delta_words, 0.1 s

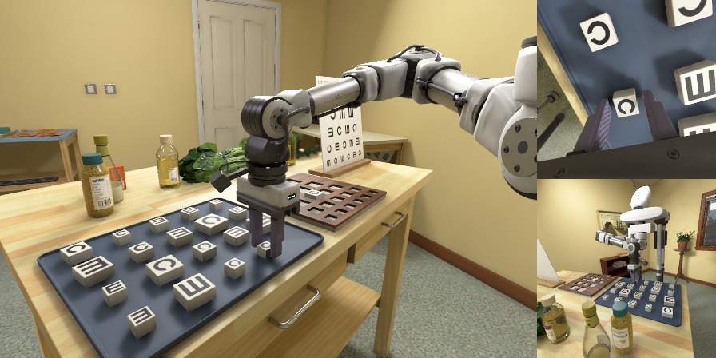R -1 263 468, 0 100 0, -70 0 72, 39. Base. Camera 288, 0 29 96, 100 -1 0

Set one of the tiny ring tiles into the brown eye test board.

R up 1 tipaway 0 close 39
